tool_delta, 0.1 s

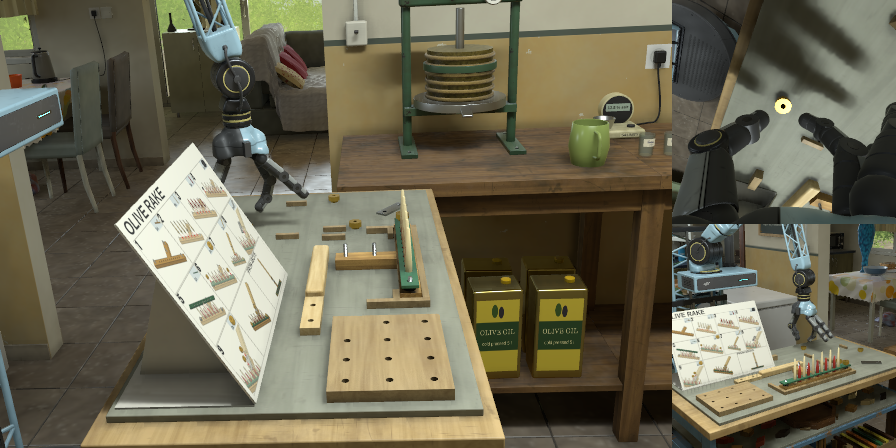R -221 487 1491, 0 100 0, 92 -1 39, 39, tips 0 -32 176, 30 125 157, 0 30 178, -30 125 157. Base. Camera 565, -2 34 94, 100 5 0

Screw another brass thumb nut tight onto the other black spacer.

R502500523500500500501t500500500i500500501m500499500r500501500
